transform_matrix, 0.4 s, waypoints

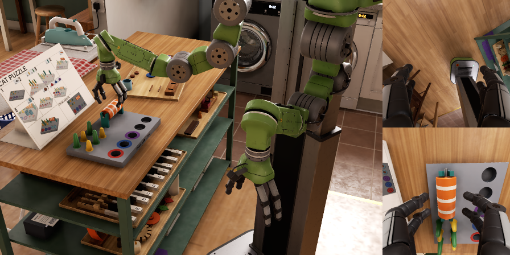R 380 -577 119, -1 -1 -100, -55 83 -1, 67, tips 18 -41 146, 18 41 146, -18 41 146, -18 -41 147. L 424 309 226, 0 0 -100, 0 -100 0, 126, tips 18 74 147, 18 -74 147, -18 -74 147, -18 74 147. Base. Camera 1089 948 1016, -50 -69 -53, -81 59 1
right matrix: -0.832 -0.555 -0.007 0.380 -0.554 0.832 -0.014 -0.577 0.013 -0.008 -1.000 0.119; gripper: 0.067; thumb: 0.018 -0.041 0.146; index: 0.018 0.041 0.146; middle: -0.018 0.041 0.146; ring: -0.018 -0.041 0.147
left matrix: 1.000 0.000 -0.001 0.424 0.000 -1.000 0.002 0.309 -0.001 -0.002 -1.000 0.226; gripper: 0.126; thumb: 0.018 0.074 0.147; index: 0.018 -0.074 0.147; middle: -0.018 -0.074 0.147; ring: -0.018 0.074 0.147
base: 0.000 0.000 0.000

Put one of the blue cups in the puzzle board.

right matrix: -0.827 -0.562 -0.011 0.377 -0.562 0.827 -0.006 -0.579 0.012 0.001 -1.000 0.123; gripper: 0.065; thumb: 0.018 -0.039 0.146; index: 0.018 0.039 0.146; middle: -0.018 0.039 0.146; ring: -0.018 -0.039 0.147
left matrix: 1.000 0.000 0.000 0.424 0.000 -1.000 0.002 0.309 0.000 -0.002 -1.000 0.226
